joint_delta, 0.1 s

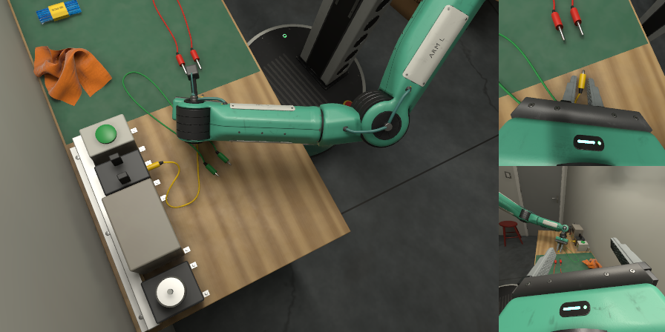R joints -15 45 50 121 -53 74 -68, 410 -430 1218, 55 83 -8, 79 -48 38, 110. L joints 47 21 -59 71 -95 90 -94, 567 60 816, -41 -43 -80, -73 68 0, 21. Torso joints 705. Base. Camera 831 419 1706, -27 -17 -95, -77 63 11

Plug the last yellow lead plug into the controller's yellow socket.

R500500500500500500500500 L499501499501498500501480 B500500500
